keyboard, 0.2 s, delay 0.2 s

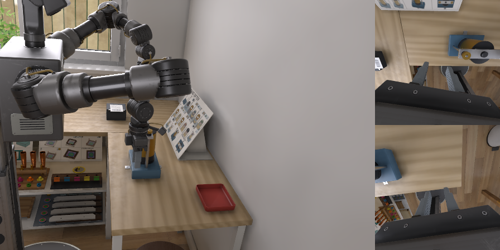R -114 595 1001, 0 100 0, 33 0 -94, 32. L -162 483 1462, 0 100 0, 3 0 -100, 44. Base. Camera 1556, 5 39 92, 99 -13 0

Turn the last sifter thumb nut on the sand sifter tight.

L> a11 f1 w33 q5 z6
